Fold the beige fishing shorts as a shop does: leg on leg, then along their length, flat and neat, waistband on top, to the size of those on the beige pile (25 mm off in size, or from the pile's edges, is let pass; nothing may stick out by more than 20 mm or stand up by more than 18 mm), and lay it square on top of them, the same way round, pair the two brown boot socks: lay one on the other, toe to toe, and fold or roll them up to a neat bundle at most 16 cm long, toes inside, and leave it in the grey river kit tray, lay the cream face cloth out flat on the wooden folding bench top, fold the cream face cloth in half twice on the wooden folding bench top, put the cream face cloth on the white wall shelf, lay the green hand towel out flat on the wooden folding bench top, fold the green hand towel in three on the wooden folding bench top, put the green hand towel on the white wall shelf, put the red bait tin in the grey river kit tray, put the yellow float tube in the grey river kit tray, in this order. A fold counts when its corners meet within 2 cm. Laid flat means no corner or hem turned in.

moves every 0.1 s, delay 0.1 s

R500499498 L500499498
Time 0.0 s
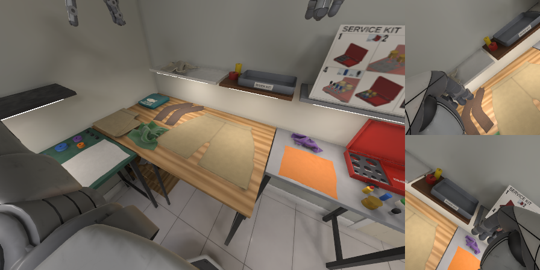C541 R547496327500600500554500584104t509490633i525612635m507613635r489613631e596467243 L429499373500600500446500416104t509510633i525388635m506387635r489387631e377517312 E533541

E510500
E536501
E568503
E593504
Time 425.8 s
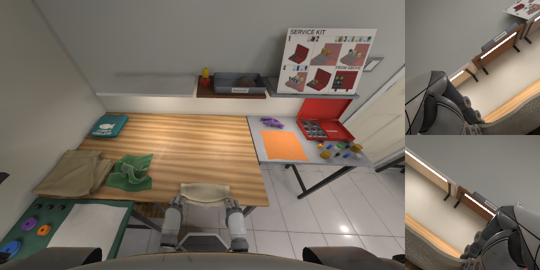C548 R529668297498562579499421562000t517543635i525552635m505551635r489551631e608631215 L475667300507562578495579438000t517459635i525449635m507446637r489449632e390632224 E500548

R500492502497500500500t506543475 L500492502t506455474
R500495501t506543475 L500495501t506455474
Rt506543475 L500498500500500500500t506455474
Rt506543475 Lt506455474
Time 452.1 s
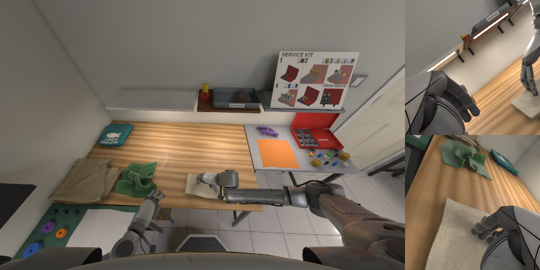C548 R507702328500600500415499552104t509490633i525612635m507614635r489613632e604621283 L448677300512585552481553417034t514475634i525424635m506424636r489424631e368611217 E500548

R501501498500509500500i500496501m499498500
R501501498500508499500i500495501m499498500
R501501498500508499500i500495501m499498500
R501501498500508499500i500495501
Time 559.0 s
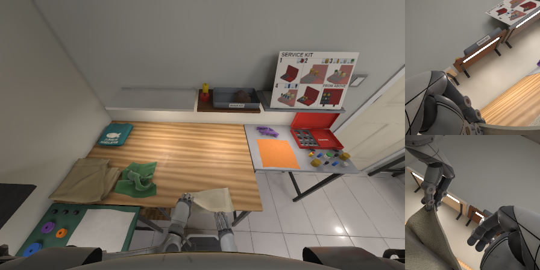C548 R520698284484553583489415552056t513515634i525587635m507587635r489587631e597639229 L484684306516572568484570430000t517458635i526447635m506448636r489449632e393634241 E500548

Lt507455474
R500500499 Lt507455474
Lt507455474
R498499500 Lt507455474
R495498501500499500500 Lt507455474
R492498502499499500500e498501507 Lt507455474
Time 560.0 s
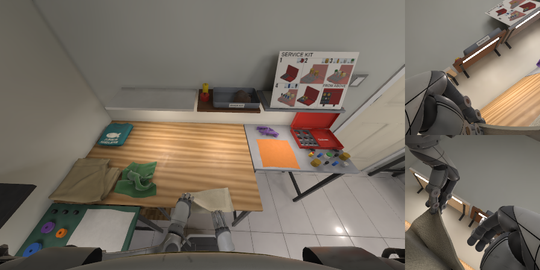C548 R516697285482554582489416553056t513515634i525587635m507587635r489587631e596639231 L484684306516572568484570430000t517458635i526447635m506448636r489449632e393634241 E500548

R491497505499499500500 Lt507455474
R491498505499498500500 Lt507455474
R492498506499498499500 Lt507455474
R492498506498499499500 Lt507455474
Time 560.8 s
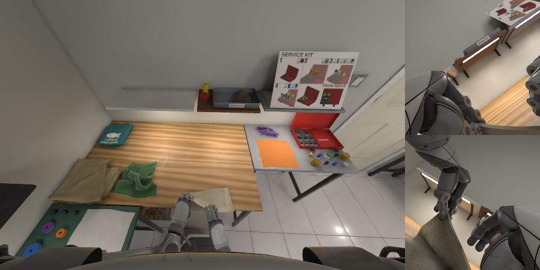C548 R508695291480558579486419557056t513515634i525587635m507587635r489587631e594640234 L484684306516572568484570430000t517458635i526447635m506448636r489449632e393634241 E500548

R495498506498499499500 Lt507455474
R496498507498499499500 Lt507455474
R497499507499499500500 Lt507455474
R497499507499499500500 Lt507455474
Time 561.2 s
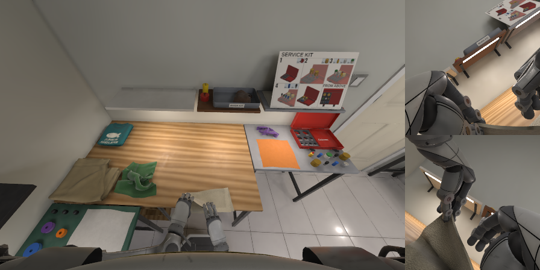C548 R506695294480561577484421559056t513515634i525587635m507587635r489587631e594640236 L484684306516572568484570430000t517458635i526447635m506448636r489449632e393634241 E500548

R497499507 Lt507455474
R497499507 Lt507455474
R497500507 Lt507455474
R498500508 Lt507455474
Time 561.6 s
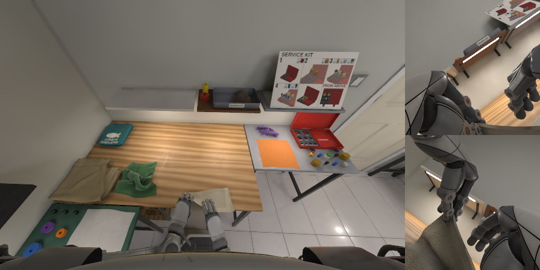C548 R505695297479561576484421559056t513515634i525587635m507587635r489587631e593640238 L484684306516572568484570430000t517458635i526447635m506448636r489449632e393634241 E500548

R498499509 Lt507455474
R498499509 Lt507455474
R499499509 Lt507455474
R500499509 Lt507455474
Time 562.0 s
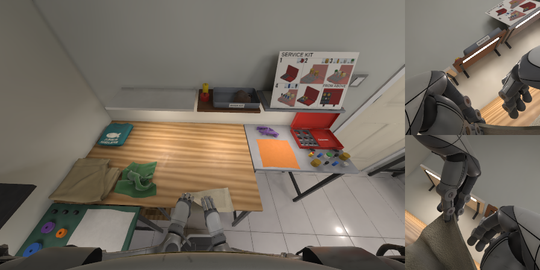C548 R503695302479561576484421559056t513515634i525587635m507587635r489587631e592641241 L484684306516572568484570430000t517458635i526447635m506448636r489449632e393634241 E500548

R500500510 Lt507455474
R500500508 Lt507455474
R500499506 Lt507455474
Lt507455474
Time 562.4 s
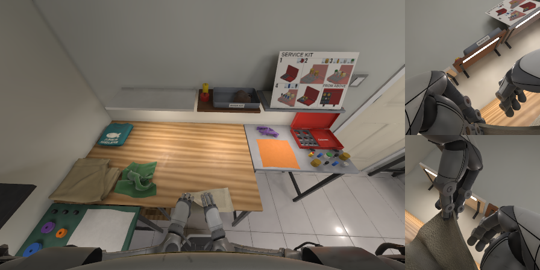C548 R503695305479561576484421559056t513515634i525587635m507587635r489587631e592641243 L484684306516572568484570430000t517458635i526447635m506448636r489449632e393634241 E500548

Lt507455474
Lt507455474
Lt507455474
Lt507455474
R502500499 Lt507455474
R503500499 Lt507455474
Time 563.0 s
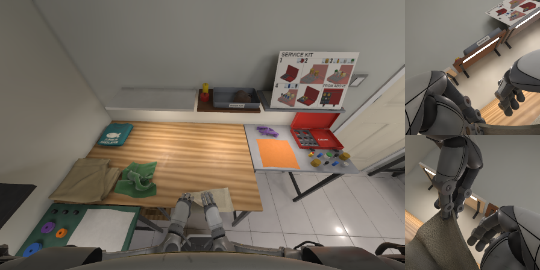C548 R503695306479561576484421559056t513515634i525587635m507587635r489587631e592641243 L484684306516572568484570430000t517458635i526447635m506448636r489449632e393634241 E500548

R505500499 Lt507455474
R506499499500501500500 Lt507455474
R507499499 Lt507455474
R507499499500501500500 Lt507455474
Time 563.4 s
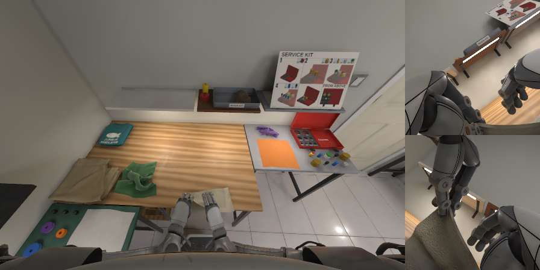C548 R506695306480562576484421560056t513515634i525587635m507587635r489587631e594640243 L484684306516572568484570430000t517458635i526447635m506448636r489449632e393634241 E500548

R508500498500501500500 Lt507455474
R508500498500501500500 Lt507455474
R507500499500501500500 Lt507455474
R507499499 Lt507455474
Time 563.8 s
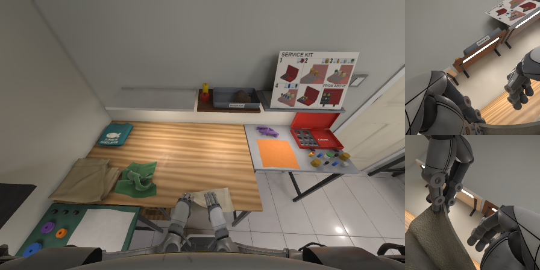C548 R509695306481562576485421560056t513515634i525587635m507587635r489587631e595639242 L484684306516572568484570430000t517458635i526447635m506448636r489449632e393634241 E500548

R507499499500501500500 Lt507455474
R507499499501502500500 Lt507455474
R507499499 Lt507455474
R507499499500501500500 Lt507455474
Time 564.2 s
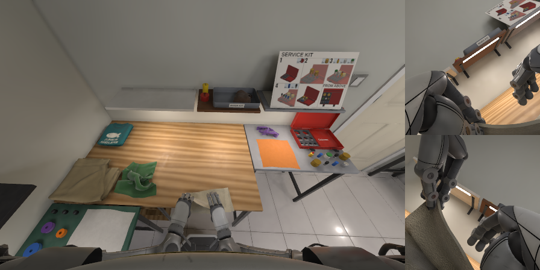C548 R511695306482562577486421560056t513515634i525587635m507587635r489587631e597639241 L484684306516572568484570430000t517458635i526447635m506448636r489449632e393634241 E500548

R508500499500501500500 Lt507455474
R508500499500501500500 Lt507455474
R507499498500501500500 Lt507455474
R507499498500501500500 Lt507455474
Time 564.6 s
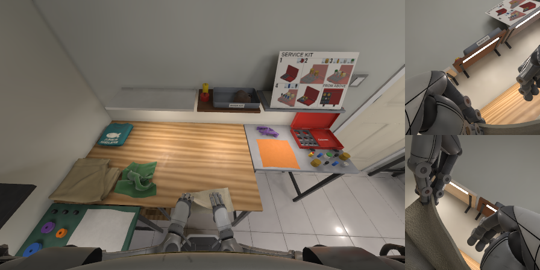C548 R515695306483562577487421560056t513515634i525587635m507587635r489587631e599638241 L484684306516572568484570430000t517458635i526447635m506448636r489449632e393634241 E500548

R506499499 Lt507455474
R504500499500501500500 Lt507455474
R502500499 Lt507455474
Lt507455474
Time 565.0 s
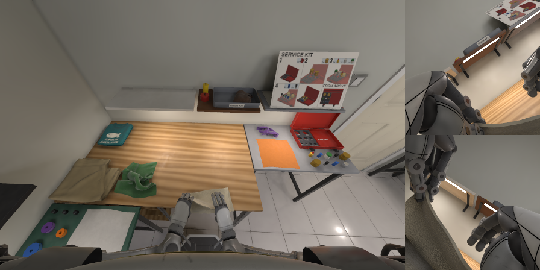C548 R517695305484562577488421561056t513515634i525587635m507587635r489587631e600637240 L484684306516572568484570430000t517458635i526447635m506448636r489449632e393634241 E500548

Lt507455474
Lt507455474
Lt507455474
R502499499 Lt507455474
R503499499501501500500 Lt507455474
R505499499501502500500 Lt507455474
R507500499500502500500 Lt507455474
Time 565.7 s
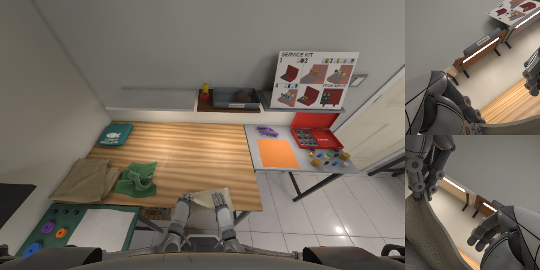C548 R518695305485561578488421560056t513515634i525587635m507587635r489587631e600637239 L484684306516572568484570430000t517458635i526447635m506448636r489449632e393634241 E500548

R508500499500503500500 Lt507455474
R507499498500503500500 Lt507455474
R507499498500503500500 Lt507455474
R507499499500503500500 Lt507455474
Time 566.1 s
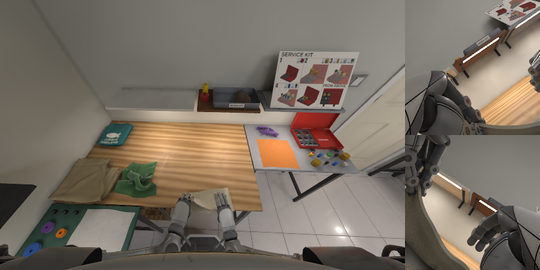C548 R521695305488562578491421561056t513515634i525587635m507587635r489587631e601637238 L484684306516572568484570430000t517458635i526447635m506448636r489449632e393634241 E500548

R507499499 Lt507455474
R507499499500502500500 Lt507455474
R508500499500503500500 Lt507455474
R507500499500503500500 Lt507455474
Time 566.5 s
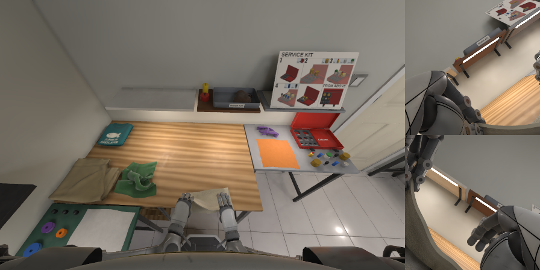C548 R524695305490562578493421561056t513515634i525587635m507587635r489587631e602637237 L484684306516572568484570430000t517458635i526447635m506448636r489449632e393634241 E500548

R507499498501503500500 Lt507455474
R507499499501503500500 Lt507455474
R508499499500503500500 Lt507455474
R508499499500503500500 Lt507455474
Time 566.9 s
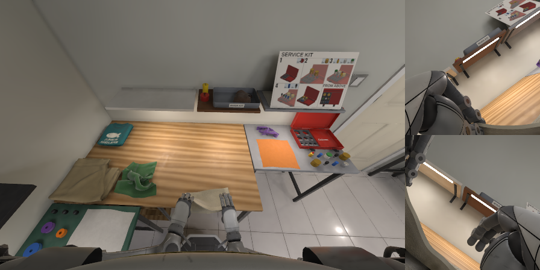C548 R528695305494561579495421561056t513515634i525587635m507587635r489587631e602637235 L484684306516572568484570430000t517458635i526447635m506448636r489449632e393634241 E500548

R507500498 Lt507455474
R507500499500502500500 Lt507455474
R506499499500503499500 Lt507455474
R505499499 Lt507455474
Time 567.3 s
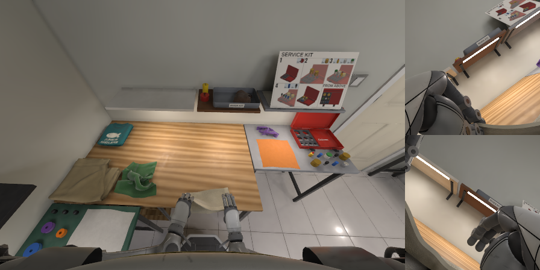C548 R531695305496562579498421562056t513515634i525587635m507587635r489587631e603636234 L484684306516572568484570430000t517458635i526447635m506448636r489449632e393634241 E500548

Lt507455474
Lt507455474
Lt507455474
Lt507455474
Rt500501500i500499500m500499500r500499500 Lt507455474
R500500498t501505500i500495500m500495500r500495500 Lt507455474
R500501498 Lt507455474
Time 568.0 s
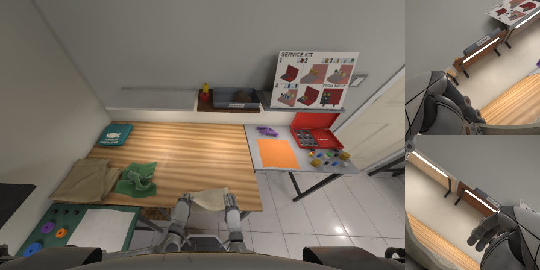C548 R532695305498562579498421562056t513515634i525587635m507587635r489587631e603636233 L484684306516572568484570430000t517458635i526447635m506448636r489449632e393634241 E500548

R500502497t501504500i500495500m500495500r500495500 Lt507455474
R500502497t501504500i500496500m500495500r500495500 Lt507455474
R500502497i500496500m500495500r500495500 Lt507455474
R501502497t501503500i500496500m500495500r500495500 Lt507455474
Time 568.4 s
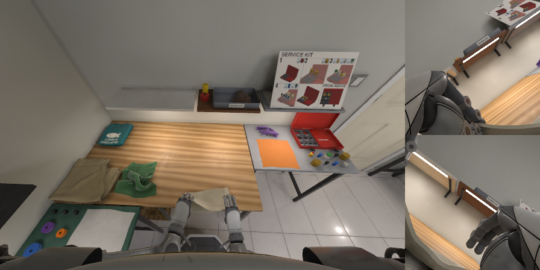C548 R532696304498561579498421561044t514520634i525580635m506580635r489581632e603636233 L484684306516572568484570430000t517458635i526447635m506448636r489449632e393634241 E500548

R501502497t501503500i500496500m500495500r500495500 Lt507455474
R500502498t501504500i500496500m500495500r500495500 Lt507455474
R500501498i500496500m500495500r500495500 Lt507455474
R500501497t501504500i500496500m500495500r500495500e499500503 Lt507455474
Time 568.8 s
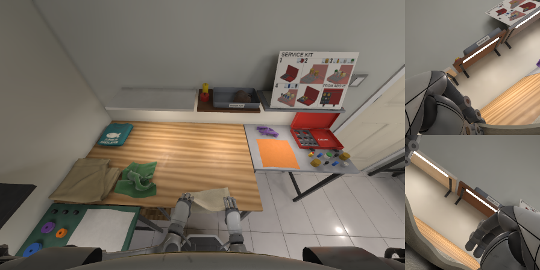C548 R532697303498562579498421561035t514524634i525575635m506574635r489574631e602636232 L484684306516572568484570430000t517458635i526447635m506448636r489449632e393634241 E500548

R500502497i500496500m500495500r500495500 Lt507455474
R500502498t501504500i500496500m500495500r500495500 Lt507455474
R500502497t501504500i500496500m500495500r500494500 Lt507455474
R500502497i500496500m500495500r500494500 Lt507455474
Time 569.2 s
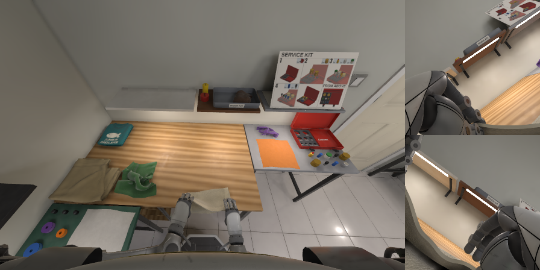C548 R532698303498561579498421561025t515528634i525570635m506567635r489568632e602637233 L484684306516572568484570430000t517458635i526447635m506448636r489449632e393634241 E500548

R500502497t501504500i500496500m500495500r500494500 Lt507455474
R500501497t501504500i500496500m500495500r500494500 Lt507455474
R500501497i500496500m500495500r500494500 Lt507455474
R501502497t501504500i500496500m500495500r500494500 Lt507455474
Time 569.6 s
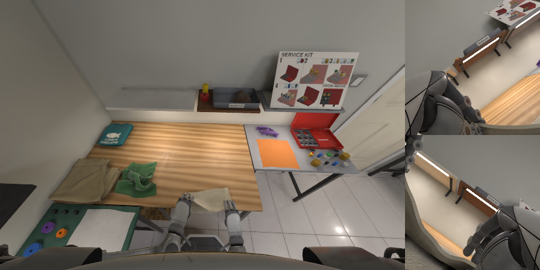C548 R533699302498561579498421561013t516533634i525565635m506560635r489560632e601637233 L484684306516572568484570430000t517458635i526447635m506448636r489449632e393634241 E500548

R501502497i500496500m500495500r500494500 Lt507455474
R500502498t501504500i500496500m500495500r500495500 Lt507455474
Rt501504501i500495500m500495500 Lt507455474
R500500499i500495500m500496500 Lt507455474
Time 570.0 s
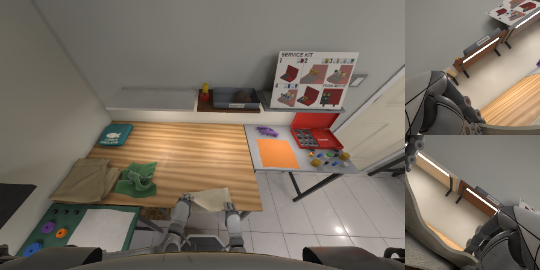C548 R533700301498562579498421561005t516537634i525560635m506555636r489553632e601637232 L484684306516572568484570430000t517458635i526447635m506448636r489449632e393634241 E500548

Rt501505500i500495500 Lt507455474
Rt501508500i500495500 Lt507455474
Ri500494499 Lt507455474
Rt501511497i499494498m500495498 Lt507455474
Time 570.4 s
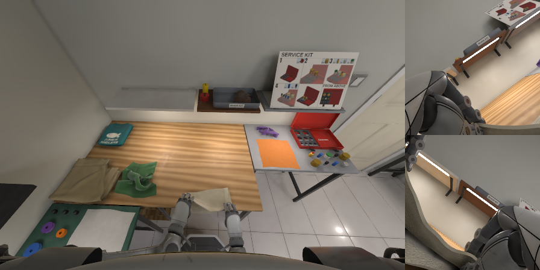C548 R533700301498562579498421561001t516538636i525556636m507554637r489552632e601637232 L484684306516572568484570430000t517458635i526447635m506448636r489449632e393634241 E500548

Rt504529488i495483493m499489494 Lt507455474
Rt506544477i493475488m498484491 Lt507455474
Rt507549473i493473486m498483490 Lt507455474
Rt507548473i494472485 Lt507455474
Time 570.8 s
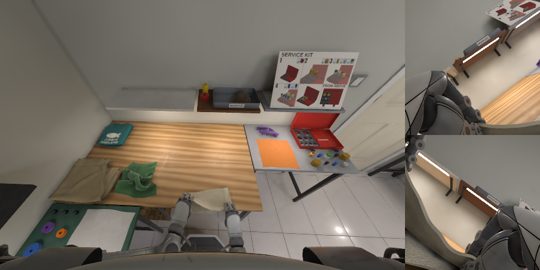C548 R533700301498562579498421562000t517540636i523555636m507554637r489552632e601637232 L484684306516572568484570430000t517458635i526447635m506448636r489449632e393634241 E500548

Rt507548473i493473486 Lt507455474
Rt507547473 Lt507455474
Rt507547473 Lt507455474
R500499499t507547473 Lt507455474
R500496501t507547473 L499499500t507455474
R501492502499500500500t507547473 L499499501499499501500t507455474
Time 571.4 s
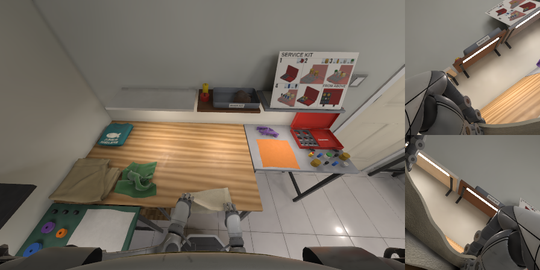C548 R533700301498562579498421562000t517541635i526554636m506554637r489552632e601637232 L484684306516572568484570430000t517458635i526447635m506448636r489449632e393634241 E500548

R501487504497500500500t507547473 L499498502t507455474
R501483505496500500500t507547473 L498497503499499500500t507455474
R502482506497500500500t507547473 L497496504500498500500t507455474
R501482506497500500500t507547473 L498495504500498500500t507455474
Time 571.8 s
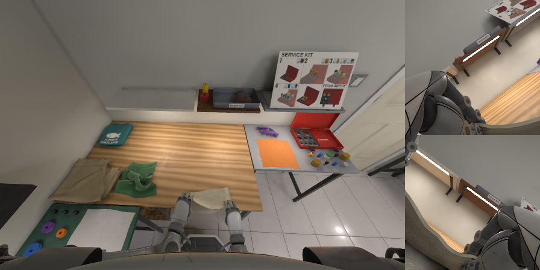C548 R533696303498565576498424565000t517541635i526554636m506554637r489552632e605635232 L484684307515573567485569429000t517458635i526447635m506448636r489449632e392634241 E500548

R502482506497500500500t507547473 L498495503499498500500t507455474
R501482505497500500500t507547473 L498494502t507455474
R501482505497500500500t507547473 L498494502500499500500t507455474
R501482504497500500500t507547473 L498493502500499500500t507455474
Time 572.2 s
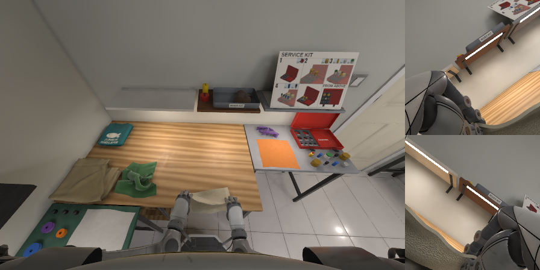C548 R534688305498569573498427569000t517541635i526554636m506554637r489552632e609632232 L483682309513573567486568428000t517458635i526447635m506448636r489449632e392634241 E500548

R501481504497500500500t507547473 L498492502499498500500t507455474
R501482503497500500500t507547473 L498492502t507455474
R500482502497500500500t507547473e507496502 L498492502500498501500t507455474
R500482502497500500500t507547473e507496503 L498492501500498501500t507455474
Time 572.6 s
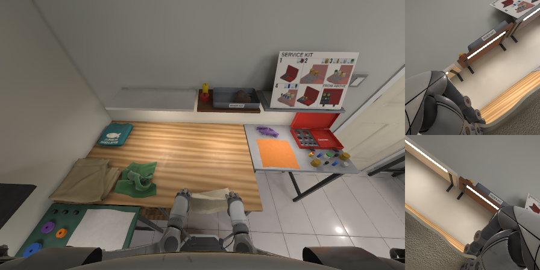C548 R534680307498573568498432573000t517541635i526554636m506554637r489552632e614630232 L482678310511574566488567427000t517458635i526447635m506448636r489449632e392633240 E500548

R500481502498500500500t507547473 L499491501499499500500t507455474
R500481501499500500500t507547473 L498490501498499500500t507455474
R500482500499500500500t507547473 L498489501t507455474
R500482500499500500500t507547473 L498488500498499500500t507455474
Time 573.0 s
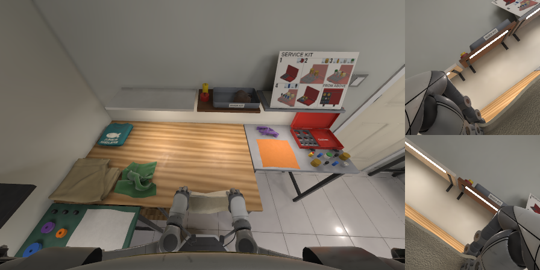C548 R534673308498575566498434575000t517541635i526554636m506554637r489552632e616628232 L481675311510575565489566426000t517458635i526447635m506448636r489449632e391633239 E500548

R500482500498500500500t507547473 L498488500t507455474e497498502
R500481500498500500500t507547473 L498487501498499501500t507455474
R500481501t507547473 L498485501t507455474
R500482501499500500500t507547473 L498484501498499500500t507455474
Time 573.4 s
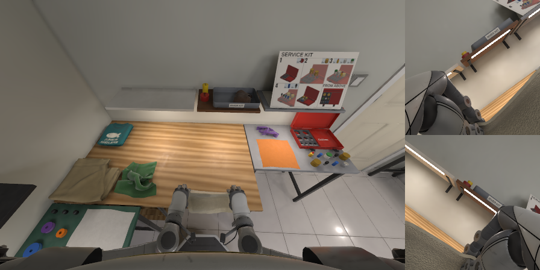C548 R534666309498577564498436577000t517541635i526554636m506554637r489552632e617627231 L481670311509577563490564424000t517458635i526447635m506448636r489449632e390632240 E500548

R500482500498500500500t507547473e502498503 L498483500498499500500t507455474
R499481500498500500500t507547473e502498504 L498483500t507455474
R500481500498500499500t507547473e501499503 L498482500499499501500t507455474
R500481500t507547473e500500501 L498481500498498501500t507455474
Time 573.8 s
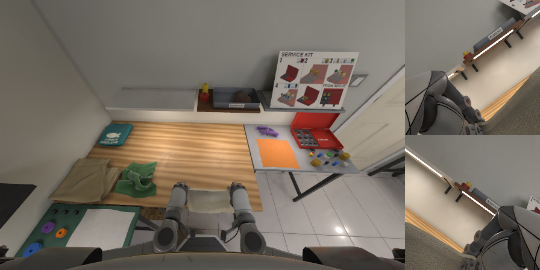C548 R534658309498579561498438579000t517541635i526554636m506554637r489552632e618626232 L480663312508579561490561422000t517458635i526447635m506448636r489449632e389632239 E500548

R500481500499500500500t507547473e500500501 L498480500t507455474
R500482500498501500500t507547473e499500502 L498479500499499500500t507455474
R500481500t507547473e499501503 L497478500498499500500t507455474
R499481500498500500500t507547473 L497477500498499501500t507455474
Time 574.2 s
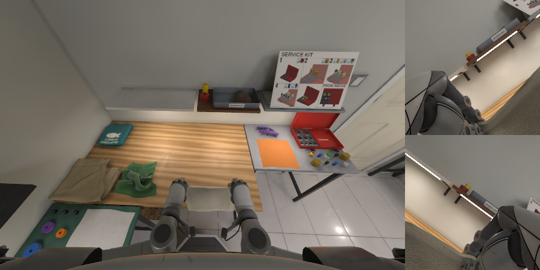C548 R533651310498581559498441581000t517541635i526554636m506554637r489552632e618626233 L479655312507581559491559420000t517458635i526447635m506448636r489449632e389632239 E500548

R499481500498500500500t507547473 L498476500498499501500t507455474
R499481499t507547473 L498476500t507455474e504501506
R499481499499500500500t507547473 L498476500499499500500t507455474e505502507
R499481500498500500500t507547473 L498476500499498501500t507455474e507503506
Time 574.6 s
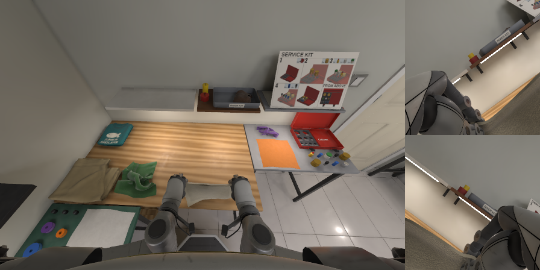C548 R533643310498582557498443582000t517541635i526554636m506554637r489552632e617627234 L479646312506583556492556418000t517458635i526447635m506448636r489449632e390633240 E500548

R500484500t507547473 L498479499498499501500t507455474e508504505
R500488499499500499500t507547473 L499484499t507455474e505503504
Rt507547473 Lt507455474e503502502
Rt507547473 L499497499t507455474
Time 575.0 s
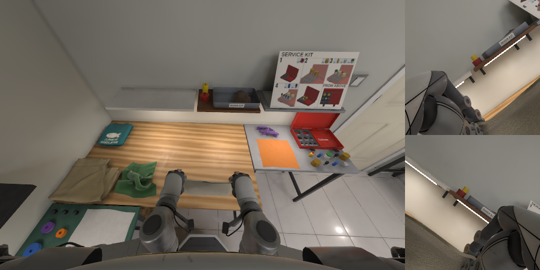C548 R532637310498584555498445584000t517541635i526554636m506554637r489552632e615629235 L478637313505584554492554416000t517458635i526447635m506448636r489449632e393634242 E500548

Rt507547473 L499499499t507455474
Rt507547473 Lt507455474
Rt507547473 L500499499500499500500t507455474
Rt507547473 Lt507455474
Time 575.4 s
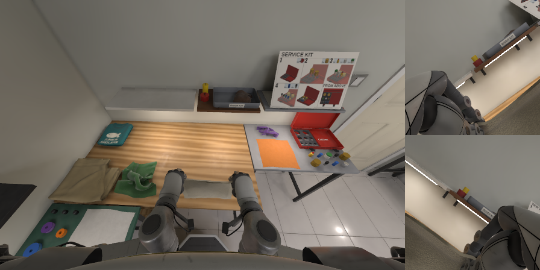C548 R532637310498584555497445584000t517541635i526554636m506554637r489552632e615629235 L478637313505584554492554416000t517458635i526447635m506448636r489449632e393634242 E500548

Rt507547473 Lt507455474
Rt507547473 L499500499t507455474
Rt507547473 Lt507455474
Rt507547473 Lt507455474
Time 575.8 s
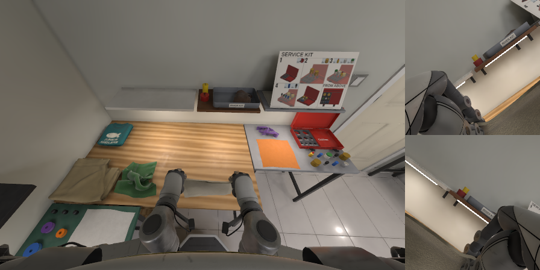C548 R532637310498584555497445584000t517541635i526554636m506554637r489552632e615629235 L478637313505584554493554416000t517458635i526447635m506448636r489449632e394634242 E500548

Rt507547473 Lt507455474
Rt507547473 Lt507455474
Rt507547473 Lt507455474
R500502500t507547473 L499502499t507455474
